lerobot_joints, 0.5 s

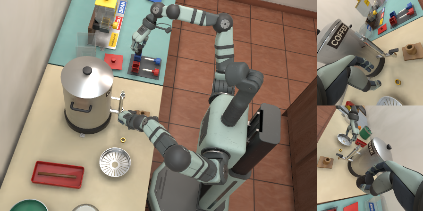R joints 164 39 17 86 24 -59 -78, 501 -294 338, 0 0 -100, 58 81 0, 26, tips 13 20 105, 20 58 105, 6 59 105, -8 36 47. L joints 145 20 42 118 22 -3 -32, 470 31 186, 1 -2 -100, -76 64 -2, 36, tips 12 -15 105, 20 -64 106, 5 -64 105, -8 -34 56. Torso joints 644. Base. Camera 391 804 1612, -3 -54 -84, -97 -19 15
{"right_j1.pos": 164.0, "right_j2.pos": 39.2, "right_j3.pos": 17.2, "right_j4.pos": 86.2, "right_j5.pos": 23.8, "right_j6.pos": -59.5, "right_j7.pos": -78.3, "right_grip.pos": 33, "right_thumb_x.pos": 13.3, "right_thumb_y.pos": 19.5, "right_thumb_z.pos": 104.6, "right_index_x.pos": 19.7, "right_index_y.pos": 57.8, "right_index_z.pos": 105.1, "right_middle_x.pos": 5.9, "right_middle_y.pos": 59.4, "right_middle_z.pos": 105.0, "right_ring_x.pos": -8.2, "right_ring_y.pos": 36.0, "right_ring_z.pos": 46.8, "left_j1.pos": 144.8, "left_j2.pos": 20.2, "left_j3.pos": 42.5, "left_j4.pos": 118.3, "left_j5.pos": 22.4, "left_j6.pos": -3.3, "left_j7.pos": -32.1, "left_grip.pos": 45, "left_thumb_x.pos": 12.2, "left_thumb_y.pos": -15.1, "left_thumb_z.pos": 104.5, "left_index_x.pos": 19.7, "left_index_y.pos": -63.7, "left_index_z.pos": 105.7, "left_middle_x.pos": 4.8, "left_middle_y.pos": -63.6, "left_middle_z.pos": 105.2, "left_ring_x.pos": -8.4, "left_ring_y.pos": -33.9, "left_ring_z.pos": 55.8, "t1.pos": 643.7, "forward.pos": 0.0, "left.pos": 0.0, "turn_left.pos": 0.0}

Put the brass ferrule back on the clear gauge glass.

{"right_j1.pos": 164.1, "right_j2.pos": 39.2, "right_j3.pos": 17.2, "right_j4.pos": 86.3, "right_j5.pos": 23.9, "right_j6.pos": -59.4, "right_j7.pos": -78.3, "right_grip.pos": 14, "right_thumb_x.pos": 13.4, "right_thumb_y.pos": 32.6, "right_thumb_z.pos": 101.6, "right_index_x.pos": 19.0, "right_index_y.pos": 53.6, "right_index_z.pos": 104.1, "right_middle_x.pos": 5.2, "right_middle_y.pos": 51.2, "right_middle_z.pos": 102.8, "right_ring_x.pos": -8.3, "right_ring_y.pos": 36.0, "right_ring_z.pos": 46.7, "left_j1.pos": 130.5, "left_j2.pos": 15.1, "left_j3.pos": 37.1, "left_j4.pos": 120.5, "left_j5.pos": 19.6, "left_j6.pos": 16.3, "left_j7.pos": -29.5, "left_grip.pos": 45, "left_thumb_x.pos": 12.3, "left_thumb_y.pos": -14.9, "left_thumb_z.pos": 104.5, "left_index_x.pos": 19.7, "left_index_y.pos": -63.8, "left_index_z.pos": 105.7, "left_middle_x.pos": 4.8, "left_middle_y.pos": -63.5, "left_middle_z.pos": 105.5, "left_ring_x.pos": -8.3, "left_ring_y.pos": -33.9, "left_ring_z.pos": 55.0, "t1.pos": 643.8, "forward.pos": 0.1, "left.pos": 0.0, "turn_left.pos": 0.0}
